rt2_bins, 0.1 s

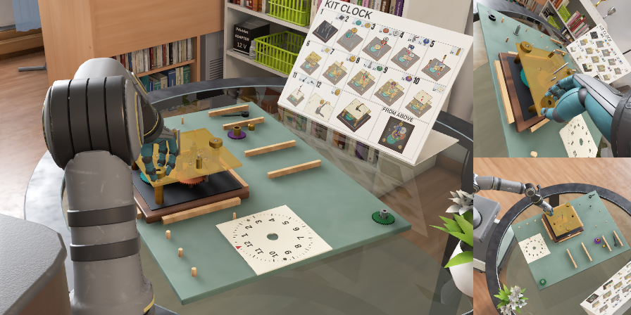R 528 191 99, -1 1 -100, 99 -17 -1, 18, tips 11 24 104, 21 55 105, 5 54 105. Base. Camera -297 -236 649, 83 28 -49, 34 -94 3

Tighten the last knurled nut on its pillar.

0 128 128 128 128 128 88 246 128 128 128 128 128 128 128 128 128 128 128 128
